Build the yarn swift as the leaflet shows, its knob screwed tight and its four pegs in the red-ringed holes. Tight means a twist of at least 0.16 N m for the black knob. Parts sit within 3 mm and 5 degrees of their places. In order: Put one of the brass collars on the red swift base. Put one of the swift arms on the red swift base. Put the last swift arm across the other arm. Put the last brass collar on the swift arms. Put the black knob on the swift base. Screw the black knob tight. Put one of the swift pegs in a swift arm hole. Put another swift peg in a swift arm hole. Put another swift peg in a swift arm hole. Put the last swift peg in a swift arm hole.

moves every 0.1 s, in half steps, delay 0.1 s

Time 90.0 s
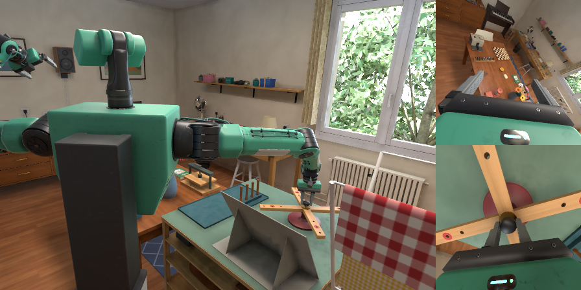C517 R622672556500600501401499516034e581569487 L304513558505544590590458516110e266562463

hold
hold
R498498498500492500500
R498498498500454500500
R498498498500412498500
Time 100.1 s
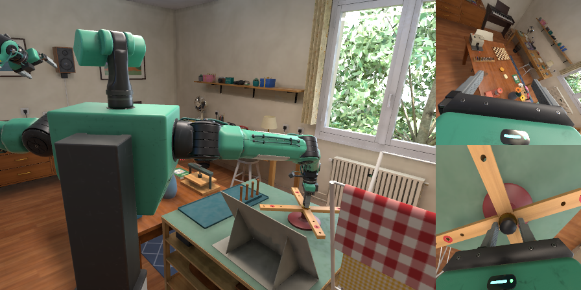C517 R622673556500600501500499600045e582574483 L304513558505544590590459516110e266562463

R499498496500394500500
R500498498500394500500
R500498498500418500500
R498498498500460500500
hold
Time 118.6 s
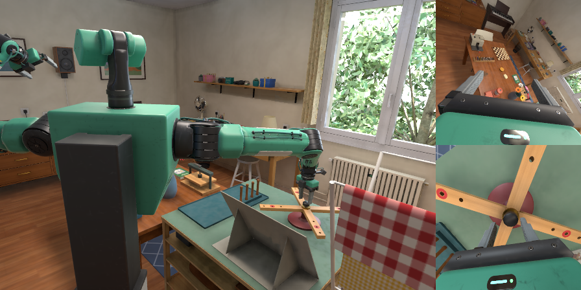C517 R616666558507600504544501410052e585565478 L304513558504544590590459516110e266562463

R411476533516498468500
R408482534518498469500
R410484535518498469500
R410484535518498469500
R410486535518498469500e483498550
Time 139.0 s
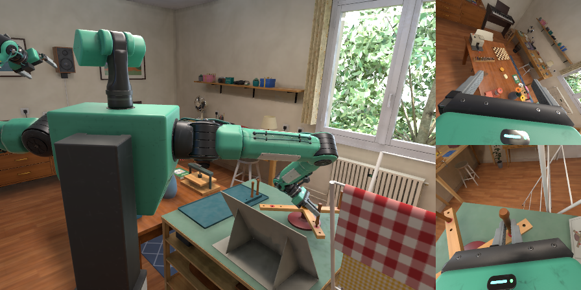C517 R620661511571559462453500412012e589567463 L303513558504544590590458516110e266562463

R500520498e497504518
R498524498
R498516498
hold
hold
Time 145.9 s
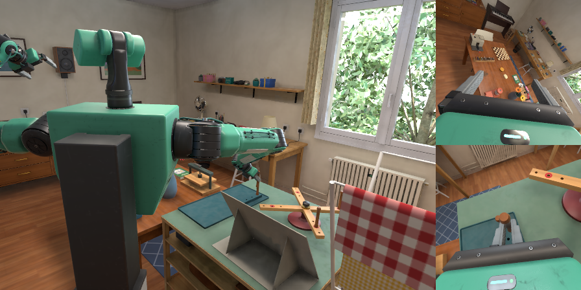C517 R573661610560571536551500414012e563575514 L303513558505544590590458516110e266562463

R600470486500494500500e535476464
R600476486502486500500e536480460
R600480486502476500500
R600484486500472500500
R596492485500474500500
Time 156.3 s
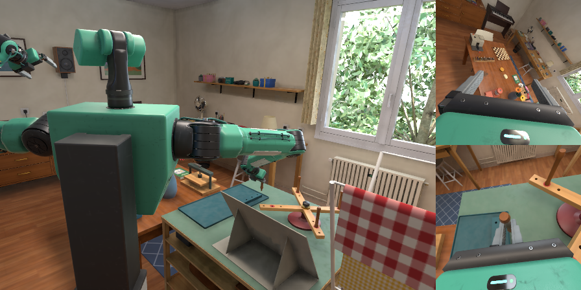C517 R572659596553570547566501425012e576573497 L303513558505544590590458516110e266562463

R508482420500536500500
R506484422500536500500
R506486422500536502500e509494485
R505494426500536502500
R504502432498532500500
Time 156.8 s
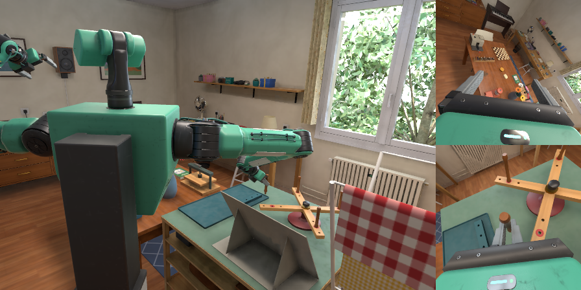C517 R574655575565571527537502407012e580571490 L303513558505544590590458516110e266562463

R503510448498524500500
R501516470500514500500
R500512488500506500500
R501506496
hold
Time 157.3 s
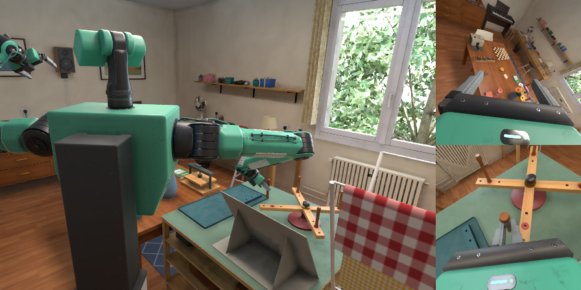C517 R574658568568571519526501403012e580573489 L303513558505544590590458516110e266562463

hold
hold
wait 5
R507498485
R513498472
R519500463
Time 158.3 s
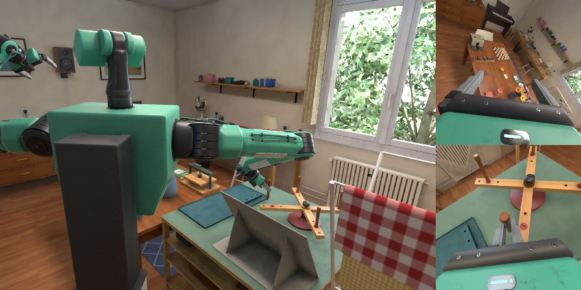C517 R575658565568571519526501403012e581572487 L303513558505544590590458516110e266562463

R520502459
R517504464
R513508476
R506510487
R503508494
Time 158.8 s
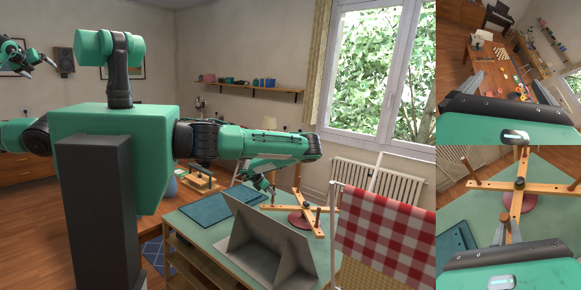C517 R579660557568571519526501403012e584572481 L303513558505544590590458516110e266562463

R501510496
R500512498
R500518498e493506515
R500524498e493506517
R500516500
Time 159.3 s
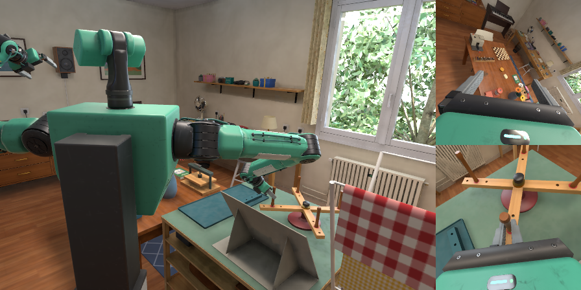C517 R580665557568571519526501403012e583573483 L303513558505544590590458516110e266562463

hold
hold
hold
R501500496500500500525
hold
R500498498
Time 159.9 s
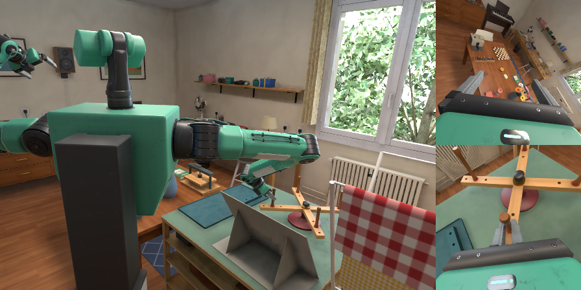C517 R580666557568571519526501403034e582573483 L303513558505544590590458516110e266562463

hold
R492490497
R481478493
R467460490
R456440486
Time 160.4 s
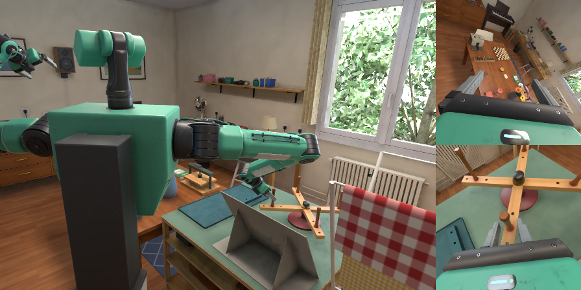C517 R577662556568571519526501403037e583572482 L303513558505544590590458516110e266562463

R452426485
R454418486
R462420487e502474500
R468430488e502478500
R475444491
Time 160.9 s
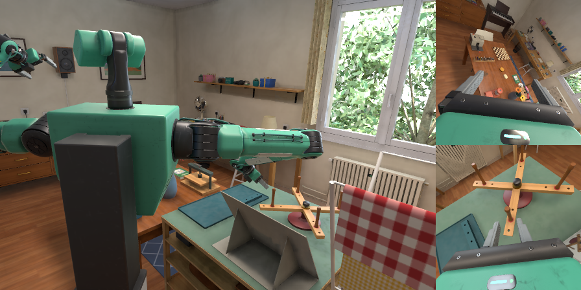C517 R564642553568571519526501403037e584566480 L303513558505544590590458516110e266562463

R483462493
R491478494
R499490496
hold
hold
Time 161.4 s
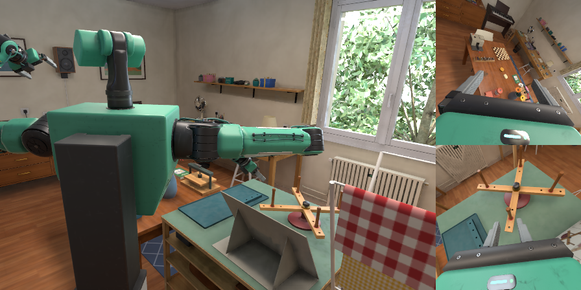C517 R561635552568571519526501403037e585565479 L303513558505544590590458516110e266562463

R500500498
hold
hold
R498500500
hold
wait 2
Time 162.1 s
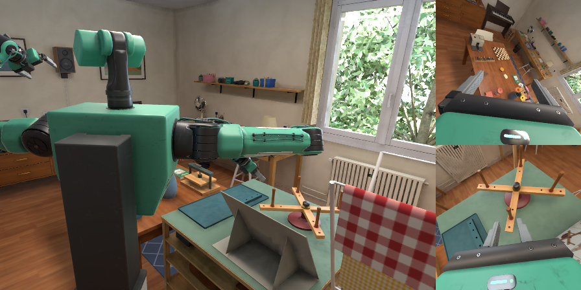C517 R560635552568571519526501403037e584566480 L303513558505544590590458516110e266562463

hold
hold
hold
hold
hold
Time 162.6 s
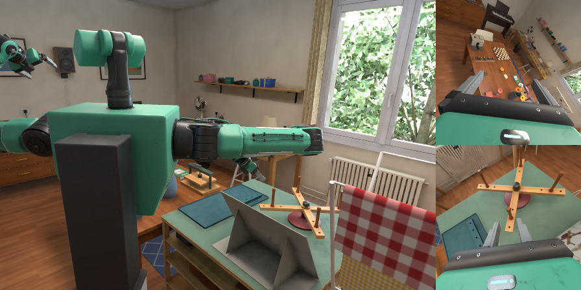C517 R560635552568571519526501403037e584566480 L303513558505544590590458516110e266562463

hold
hold
hold
hold
hold
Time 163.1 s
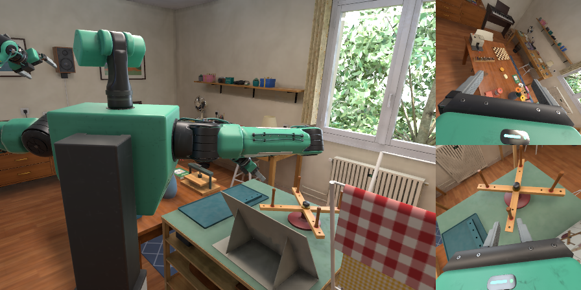C517 R560635552568571519526501403037e584566480 L303513558505544590590458516110e266562463

done
